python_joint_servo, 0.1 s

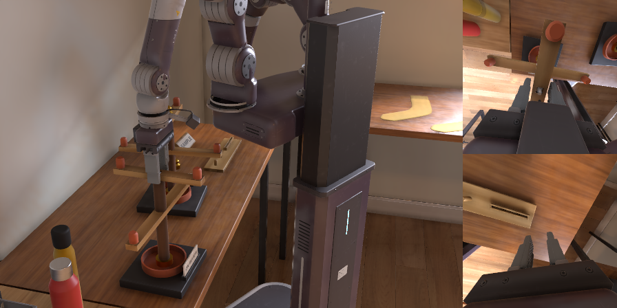R joints 6 37 52 70 -1 22 116, 448 -231 103, 0 0 -100, 85 -52 1, 30. L joints 100 10 25 121 -1 24 -71, 10 476 276, -1 0 -100, 48 -88 0, 38. Torso joints 783. Base. Camera -903 1137 856, 64 -63 -43, -70 -71 -1
right.servo_j([0.107, 0.638, 0.901, 1.215, -0.009, 0.383, 2.022])
right.gripper.move(0.030)
left.servo_j([1.741, 0.182, 0.432, 2.106, -0.016, 0.423, -1.231])
left.gripper.move(0.038)
torso.move(0.783)
base.move(0.000, 0.000, 0.000)

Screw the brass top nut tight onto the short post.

right.servo_j([0.108, 0.639, 0.901, 1.214, -0.008, 0.383, 2.020])
left.servo_j([1.742, 0.152, 0.410, 2.114, -0.015, 0.466, -1.233])
